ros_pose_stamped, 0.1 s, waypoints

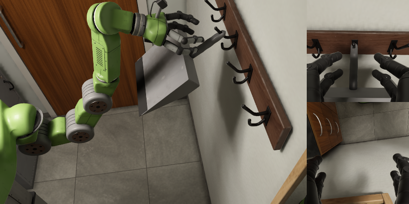R 676 -259 1200, 0 0 -100, 11 99 0, 126, tips 18 -74 147, 18 74 147, -18 74 147, -18 -74 147. L 681 239 1695, 92 0 -38, 0 -100 -1, 58, tips 18 37 147, 18 -37 147, -18 -37 147, -18 37 147. Camera 560 -407 2248, -2 61 -79, 99 -9 -10
right_pose: {position: {x: 0.6764, y: -0.2586, z: 1.1995}, orientation: {x: -0.053, y: -0.999, z: -0.002, w: 0.001}}
right_gripper: {position: 0.1261}
right_thumb: {thumb_x: 0.0184, thumb_y: -0.0738, thumb_z: 0.1467}
right_index: {index_x: 0.0184, index_y: 0.0736, index_z: 0.1467}
right_middle: {middle_x: -0.0184, middle_y: 0.0737, middle_z: 0.1467}
right_ring: {ring_x: -0.0184, ring_y: -0.0737, ring_z: 0.1467}
left_pose: {position: {x: 0.6809, y: 0.2391, z: 1.6952}, orientation: {x: -0.832, y: 0.005, z: -0.555, w: 0.003}}
left_gripper: {position: 0.0583}
left_thumb: {thumb_x: 0.0184, thumb_y: 0.0373, thumb_z: 0.1469}
left_index: {index_x: 0.0184, index_y: -0.0370, index_z: 0.1467}
left_middle: {middle_x: -0.0184, middle_y: -0.0370, middle_z: 0.1467}
left_ring: {ring_x: -0.0184, ring_y: 0.0368, ring_z: 0.1466}

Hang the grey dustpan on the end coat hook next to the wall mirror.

right_pose: {position: {x: 0.6762, y: -0.2589, z: 1.1997}, orientation: {x: -0.048, y: -0.999, z: -0.001, w: 0.001}}
left_pose: {position: {x: 0.6860, y: 0.2527, z: 1.6904}, orientation: {x: -0.831, y: 0.004, z: -0.556, w: 0.003}}
left_gripper: {position: 0.0585}
left_thumb: {thumb_x: 0.0184, thumb_y: 0.0382, thumb_z: 0.1470}
left_index: {index_x: 0.0184, index_y: -0.0365, index_z: 0.1469}
left_middle: {middle_x: -0.0184, middle_y: -0.0365, middle_z: 0.1469}
left_ring: {ring_x: -0.0184, ring_y: 0.0367, ring_z: 0.1469}
